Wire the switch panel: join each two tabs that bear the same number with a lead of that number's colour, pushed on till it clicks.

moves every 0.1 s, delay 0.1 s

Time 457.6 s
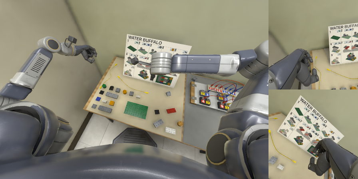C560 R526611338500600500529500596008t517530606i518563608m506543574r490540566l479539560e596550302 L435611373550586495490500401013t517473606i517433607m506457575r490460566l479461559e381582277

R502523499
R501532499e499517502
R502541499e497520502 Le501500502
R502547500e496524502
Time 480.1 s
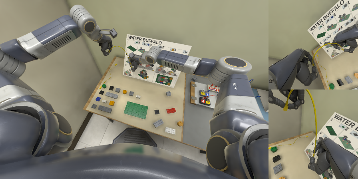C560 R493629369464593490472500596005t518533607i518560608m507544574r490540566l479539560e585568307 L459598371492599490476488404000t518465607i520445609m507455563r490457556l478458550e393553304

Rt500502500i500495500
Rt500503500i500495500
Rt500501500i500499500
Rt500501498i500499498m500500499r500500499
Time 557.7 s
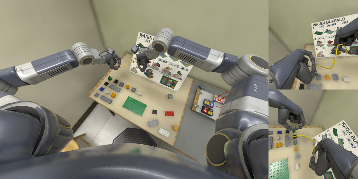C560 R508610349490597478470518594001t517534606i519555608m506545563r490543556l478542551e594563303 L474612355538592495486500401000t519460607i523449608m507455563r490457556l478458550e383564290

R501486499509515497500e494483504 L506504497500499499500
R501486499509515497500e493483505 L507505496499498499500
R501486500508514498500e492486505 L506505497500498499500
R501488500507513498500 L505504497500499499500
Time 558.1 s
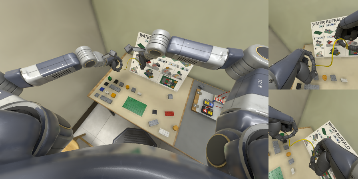C560 R509604350492600494493505600001t517534606i519555608m506545563r490543556l478542551e592555305 L477614354540591495489500401000t519460607i523449608m507455563r490457556l478458550e384566291

R501490499506511498500 L504503497500499499500
R501492499504508498500 L504502498500499499500
R501494499503505498500 L503501498
R501496499502504499500
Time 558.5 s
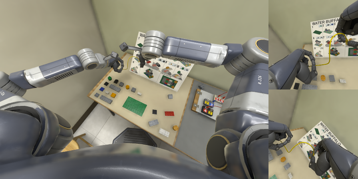C560 R509599351495600504508497600001t517534606i519555608m506545563r490543556l478542551e588551307 L479616354542591496490500401000t519460607i523449608m507455563r490457556l478458550e385569292

L501500499t499497497i498502497m500500502r500501502l500501501
Lt498506499i496493499m500501506r500502506l501501503
R501499499501500500500 Lt498512501i496486500m500503509l501502507
Lt499512500i497484501m500501508l500502505
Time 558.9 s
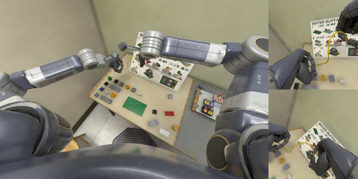C560 R509599351495600505510496599001t517534606i519555608m506545563r490543556l478542551e587550308 L479616354542591496490500401000t518462605i520446607m507456567r490459559l478459552e385569292

Lt500509501i498490501m500500506r500500502l500501503
Lr500500502l500500502
Lr500500502
Lr500500502
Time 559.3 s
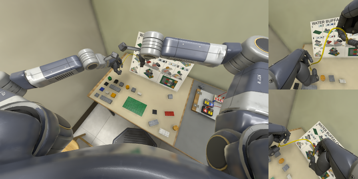C560 R510599351495600505510495599001t517534606i519555608m506545563r490543556l478542551e587550307 L479616354542591496490500401013t518473607i517433608m507457574r490459563l478461558e385569292

L497501499500500499500r500500502l500500502
L493502499r500500502
L488504500500500499500
L483505500500500498500
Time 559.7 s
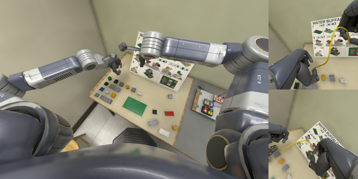C560 R510599351495600505510495599001t517534606i519555608m506545563r490543556l478542551e587550307 L477617354543590496490500401013t518473607i517433608m507457574r490459565l478461559e384570290

L478507501500500497500l501500500e490499481
L475509501500500497500
L474509502500500498500
L474509501500500498500
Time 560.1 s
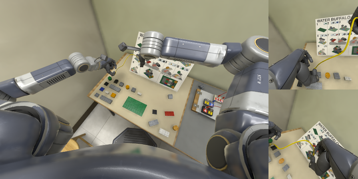C560 R510599351495600505510495599001t517534606i519555608m506545563r490543556l478542551e587550307 L467620355546588496490500400013t518473607i517433608m507457574r490459566l479461560e380570282

L477507501500500497500
L481506501
L487505500499500499500e498499494
L492503500e499499497
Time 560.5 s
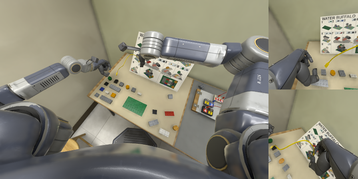C560 R510599351495600505510495599001t517534606i519555608m506545563r490543556l478542551e587550308 L457624356549587495490500401013t518473607i517433608m507457574r490459566l479461559e377571274

Le499500498
hold
hold
hold
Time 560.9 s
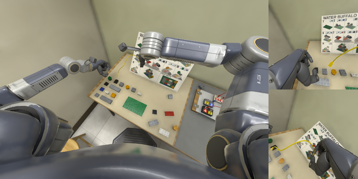C560 R510599351495600505510495599001t517534606i519555608m506545563r490543556l478542551e587551308 L455625356550587495490500400013t518473607i517433608m507457574r490459566l479461559e377571273

hold
hold
hold
hold
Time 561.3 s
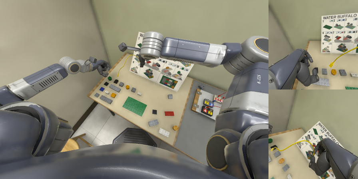C560 R510599351495600505510495599001t517534606i519555608m506545563r490543556l478542551e587551308 L455625356550587495490500400013t518473607i517433608m507457574r490459566l479461559e377571273

hold
hold
hold
hold
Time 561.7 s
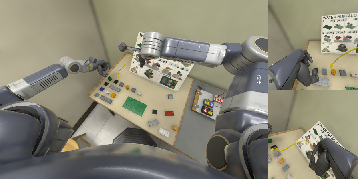C560 R510599351495600505510495599001t517534606i519555608m506545563r490543556l478542551e587551308 L455625356549587495490500400013t518473607i517433608m507457574r490459566l479461559e377571273

L502499497501498501500
L504499494501496503500
L507499491502492506500
L510499489503489508500e502505505
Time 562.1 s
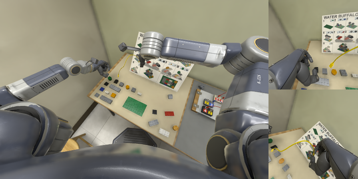C560 R510599351495600505510495599001t517534606i519555608m506545563r490543556l478542551e587551307 L456625355547588498494500400013t518473607i517433608m507457574r490459566l479461559e377571273

L511498488503488509500e506515508
L511497488503487510500e509521512
L512497489504486510500e512520519
L513498490504487509500
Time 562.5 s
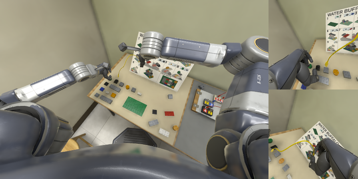C560 R510599351495600505510495599001t517534606i519555608m506545563r490543556l478542551e587551308 L461624350532594511515507401013t518473607i517433608m507457574r490459566l479461559e380579278

L516500493503490507500
L519502498502493505500
L520504502
L520505504500499501500
